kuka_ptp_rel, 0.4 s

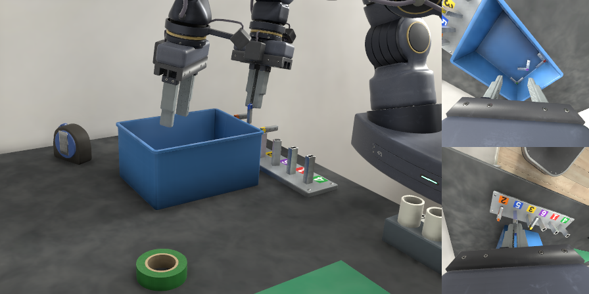R joints -5 16 2 117 -22 38 -13, 430 -174 957, 21 15 -97, -56 83 1, 5. L joints -23 69 20 37 -35 80 -5, 625 -83 976, 10 -9 -99, 67 75 0, 55. Torso joints 507. Camera 884 676 1222, -39 -85 -35, -92 40 4

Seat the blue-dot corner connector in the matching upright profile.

R: PTP_REL {A1 0.01, A2 0.84, A3 -0.44, A4 0.84, A5 -0.88, A6 -2.15, A7 0.62}
R: GRIP(0.0)
L: PTP_REL {A1 2.17, A2 3.65, A3 -1.55, A4 3.50, A5 -0.74, A6 -7.64, A7 1.05}
